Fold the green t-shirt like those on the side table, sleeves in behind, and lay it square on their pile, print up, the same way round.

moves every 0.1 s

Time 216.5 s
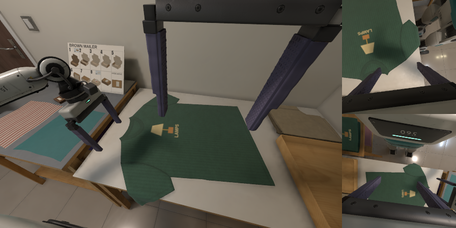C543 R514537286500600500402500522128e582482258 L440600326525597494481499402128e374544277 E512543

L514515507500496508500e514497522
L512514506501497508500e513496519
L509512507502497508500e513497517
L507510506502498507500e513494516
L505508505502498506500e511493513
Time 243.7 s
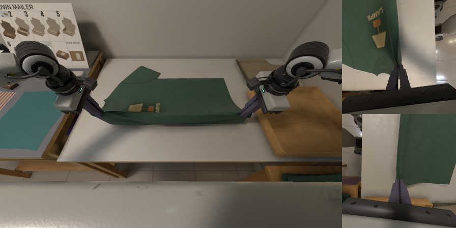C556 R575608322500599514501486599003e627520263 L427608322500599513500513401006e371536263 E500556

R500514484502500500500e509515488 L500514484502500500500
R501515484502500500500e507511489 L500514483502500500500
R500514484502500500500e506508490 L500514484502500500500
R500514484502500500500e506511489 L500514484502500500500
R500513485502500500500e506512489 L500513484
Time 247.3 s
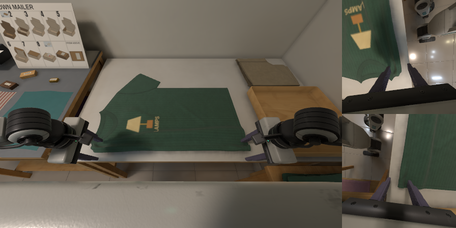C556 R576625289500599512501488599060e636535243 L426625290500599512500512401060e364539244 E500556

R500489500497500500500 L500489500497500500500
R500487501497500500500 L500486501497500500500
R500485502497500500500 L500485503497500500500
R500484503497500500500 L500485503497500500500
R500486503498500500500 L500486502497500500500
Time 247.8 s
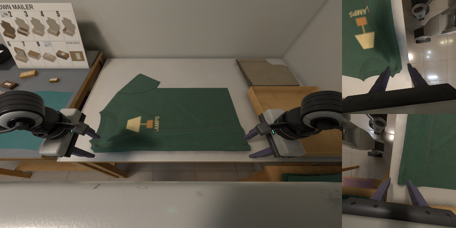C556 R575617290500600506501494600060e636533244 L426617291500600507500507400060e364537245 E500556

R500492502 L500492501
L500498501
hold
hold
hold
R500499505499500500500 L500499506
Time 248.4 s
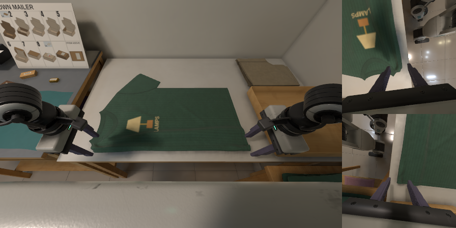C556 R576615290500600506501494600060e636532244 L426615291500600505500505400060e364537246 E500556

R500498512 L500497512
R500497518499500500500 L500497517499500500500
R499497520499500500500 L500497520
R499497523e492493520 L500497523499500500500
R499497526499500500500 L500497526499500500500
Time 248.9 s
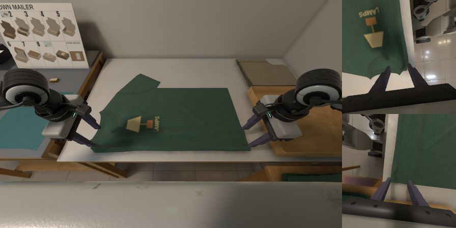C556 R575614300500600503501497600060e633530252 L426614301500600504500504400060e367537253 E500556

R500497529499500500500 L500498528499500500500
R500499529498500500500 L499498530499500500500
R499499531 L499499531499500500500e511499522
R499500533499499500500 L500499533499500500500e512498523
R499501534 L500500534499500500500e513500523
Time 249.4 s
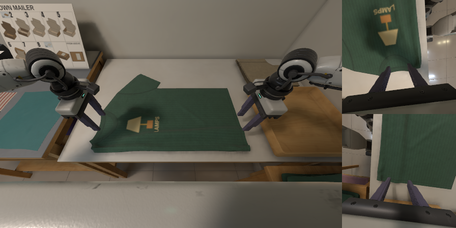C556 R575614317500600500500500600060e627528265 L426613317500600501500501400060e372538265 E500556

R499501534500500500500 L500502534e515501524
R499503534e484498522 L500504534
R500507534e483499522 L500506534
R500510534 L500510533
R499514532 L500514532
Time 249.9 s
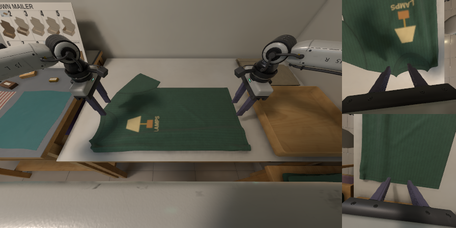C556 R575615335500600499500501600060e618528278 L426615336500600500500500400060e381538277 E500556

R499515531 L499514531
R499515529 L499515529
R500514526 L500515526
R500514523 L500514523
R500512520 L500512520
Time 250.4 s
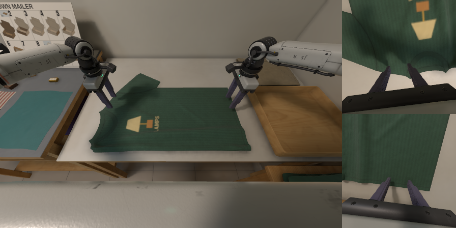C556 R574623349500600499500501600060e608533288 L426622350500600500500500400060e391542286 E500556

R500510516 L500509517
R500505509 L500505509
hold
hold
R500500500 L499500500
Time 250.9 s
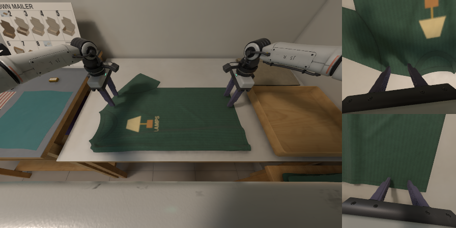C556 R574626355500600500500500600060e604536290 L426626356500600500500500400060e394543289 E500556

hold
R500503500 L500504500
R500505500 L500507500
R501506501 L501509501
R501505501 L501509501
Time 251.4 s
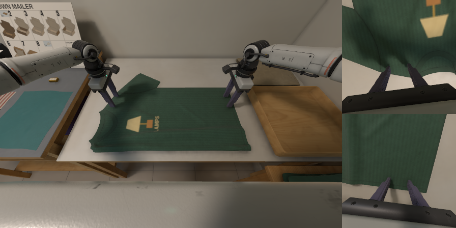C556 R575628355500600500500500600060e604537290 L426628356500600501500501400060e395545289 E500556

R500505501 L500510500
R500505501 L499510500
R500505500 L500509500
R501505500 L500509500499500501500
L500508500
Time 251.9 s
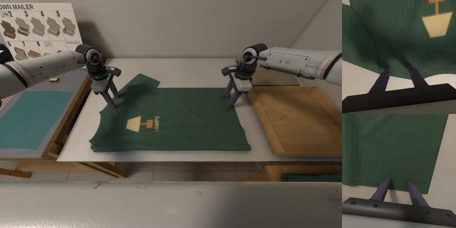C556 R575631356500600500500500600060e603538291 L426631357500600500500500400060e396546290 E500556

L500506500500500500500
R500502501 L500505500
R500503501 L500504500
R500504501
hold
hold
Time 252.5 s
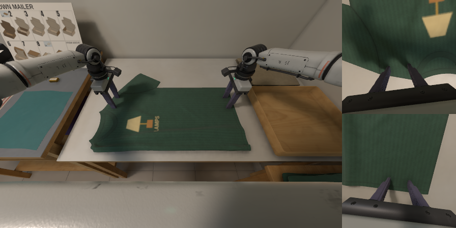C556 R575631356500600500500500600060e603538291 L426631356500600500500500400060e396546290 E500556

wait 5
R500504500500500500494 L500504500500500500493
R500504499 L500504499
R500504498500500500490 L500504498500500500490
R500504497500500500490 L500504497
R500503497500500499496 L500504497
R500503497 L499504497500500500495
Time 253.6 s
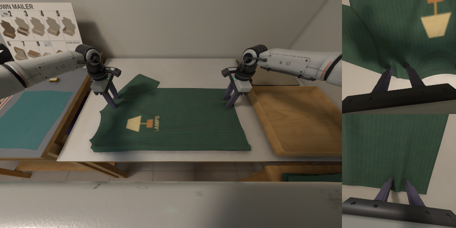C556 R575631355500600500500500600046e604538291 L426631356500600500500500400050e395546290 E500556

R500504497499500500495 L499504496500500500490
hold
R501503497499500500496 L499504497499500500497
R501503496 L499504496
R501504496500500500496 L500504496500500501496
